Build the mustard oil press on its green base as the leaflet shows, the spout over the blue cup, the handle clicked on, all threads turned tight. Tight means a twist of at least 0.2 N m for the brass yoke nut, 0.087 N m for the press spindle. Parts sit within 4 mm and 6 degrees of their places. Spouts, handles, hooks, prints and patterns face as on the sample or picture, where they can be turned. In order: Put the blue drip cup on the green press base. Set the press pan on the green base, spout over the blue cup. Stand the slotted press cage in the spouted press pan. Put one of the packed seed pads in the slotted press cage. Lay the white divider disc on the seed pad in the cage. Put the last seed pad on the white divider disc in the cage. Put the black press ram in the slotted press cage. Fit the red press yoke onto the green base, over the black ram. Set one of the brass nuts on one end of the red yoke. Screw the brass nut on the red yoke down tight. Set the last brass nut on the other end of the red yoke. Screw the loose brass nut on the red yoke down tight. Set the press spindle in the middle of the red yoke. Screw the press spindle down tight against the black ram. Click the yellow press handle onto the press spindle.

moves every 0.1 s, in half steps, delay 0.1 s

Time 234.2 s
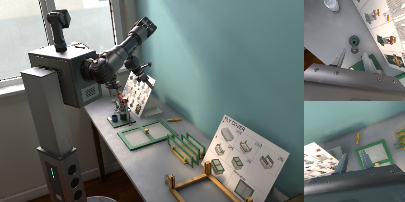C525 R493684707551584521537501407040e492581671 L418727773502600502592499462052e363630770

R549482493509466484500e550506452 L500500493496492502500
R546482493509466484500e555510446 L501500496497496501500
R541486494507468486500e552510443
R532488496505474489500
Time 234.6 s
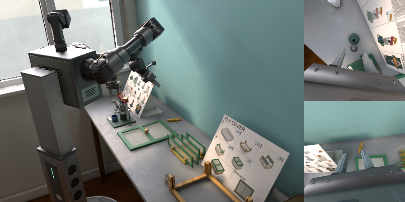C525 R502681706552577538558501418040e502582660 L418728772500600500594500466052e363630769

R521492498505484493500
hold
hold
hold
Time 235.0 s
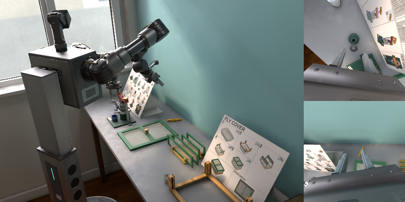C525 R505680705551574543564500423040e505583655 L418727772501600500594500465052e363630770

hold
hold
L497520501
L496542502499500502500
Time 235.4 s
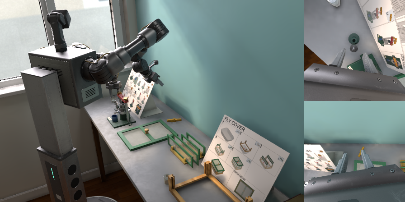C525 R505680705552574543564500423040e505583656 L418729773501600500594500465052e363631769

R500498500 L494560501
L496558502
L497544501e508522491
L499522502
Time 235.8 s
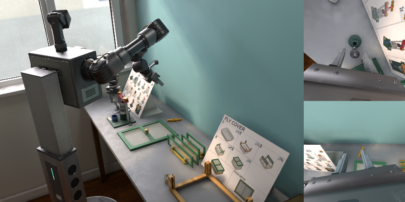C525 R505679706552574543563500423040e505583655 L417740773500600500594500465052e365638767

hold
L501502498
R500500500
L500500500500500500470
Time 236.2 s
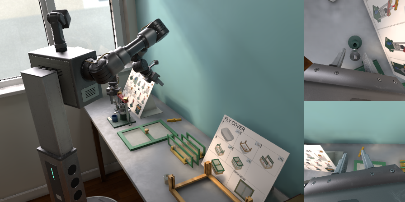C525 R505679705552574543563500423040e506583655 L417741773500600500594500465052e366638767

hold
hold
hold
hold
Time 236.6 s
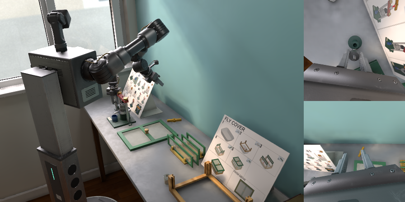C525 R505679705552574543563500423040e506583655 L417741773500600500594500465029e366638767

hold
hold
L500500500500500500490
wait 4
L500480500
L499458497
L499434497
L494422491500502500500
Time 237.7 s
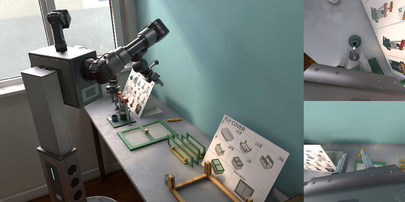C525 R505679706552574543563500423040e506583655 L417734773500600500594500465029e364634769

L487412474500512500500
L478414455500526500500
L475414441499534502500
Re500498500 L478416436499536502500e488426506
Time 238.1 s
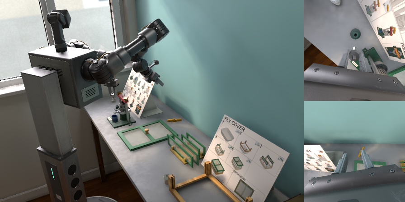C525 R505679706552574543563500423040e506583655 L413717765500600500588500452029e359622772

L490420427499536502500e504418498
L503428422499536502500e524428487
L524438417499536502500e541446480
L541446416499536502500e563442466
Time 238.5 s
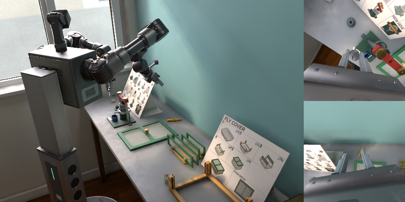C525 R505679706552574543563500423040e505583656 L414702751500600500574500432029e362608770

L557458418500536500500e578448454
L568468423500536500500e581462449
L571480440498532499500e576482450
L570486459498528499500
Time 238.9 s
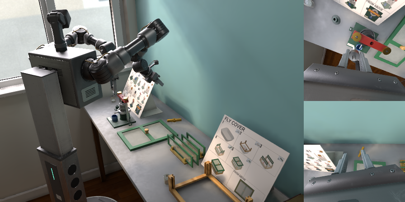C525 R505679705552574543563500423040e505583656 L426695736499600500555501416029e377600761

L558492477500522500500
L546496486500516500500
L532498493500510500500
L521498495500506500500
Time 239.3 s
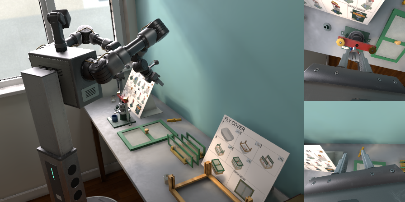C525 R505679706552574543563500423040e505583656 L436695732499600500544500410029e386600755

L509498497500504500500
L506498499
hold
hold
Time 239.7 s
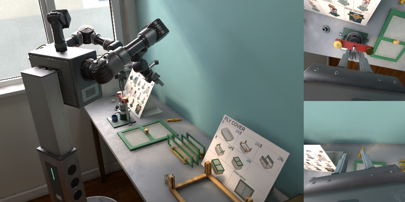C525 R505679706552574543563500423040e505583656 L438694732499600500543500410029e387600754

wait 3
L498500499
L498502499
L499506497
L499508497
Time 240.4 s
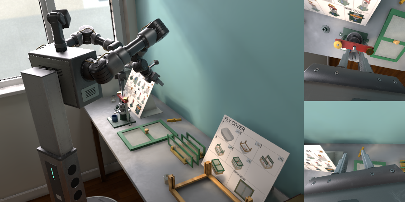C525 R505679706552574543563500423040e505583656 L438695731499600500543500410029e387600754

L498510499
L498508499
L500508500
L500510500
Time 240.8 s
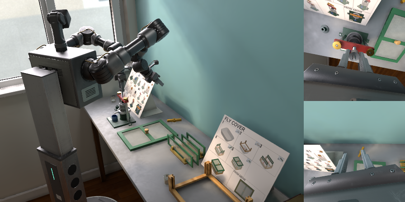C525 R505679706552574543563500423040e505583656 L438697731499600500543501410029e387602754

L500510500
L500510500
L500510500
L498510499
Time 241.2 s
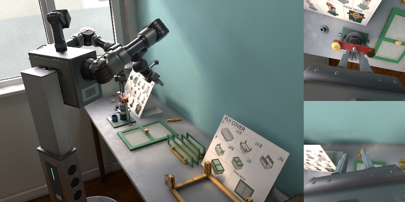C525 R505679706552574543563500423040e505583656 L438700731499600500543500410029e388604754

L498508499
L500510500
L500508500
hold
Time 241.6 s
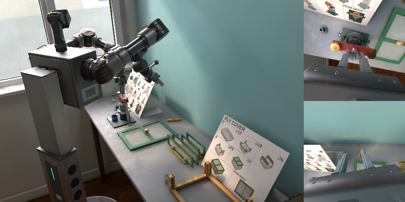C525 R505679705552574543563500423040e505583656 L438701731499600500543501410029e388605754

L500498500
hold
hold
hold
hold
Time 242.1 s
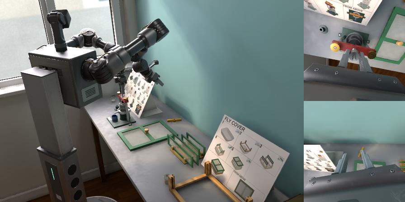C525 R505679705552574543563500423040e505583656 L438701731499600500543501410029e388605754

hold
L500498500498528499504
L501498498499558497500
L501498498498582496500
L501498498497592498500
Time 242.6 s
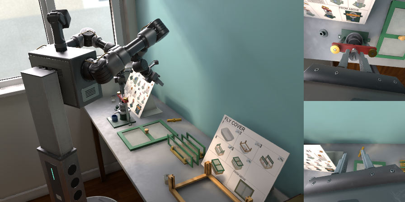C525 R505679705552574543563500423040e505583656 L438701731500600501519501402029e388603753

L501498498498600499500
L501498498498600499500
L498498499498602499500
L498498499498602499500e507474486
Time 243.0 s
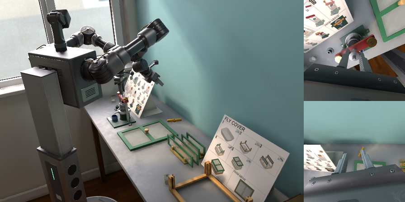C525 R505679705552574543563500423040e505583656 L438702731500600500453500412029e389599752

L500498500500600500500
L500498500500600500500
L500498500500600500500
L500498500500600500500
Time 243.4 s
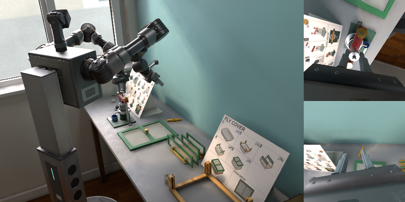C525 R505679705552574543563500423040e505583656 L437702731500600500407500463029e391594749

L500498500500600500500
L500498500501596498500
L500498500500562500500
L500498500500526500500
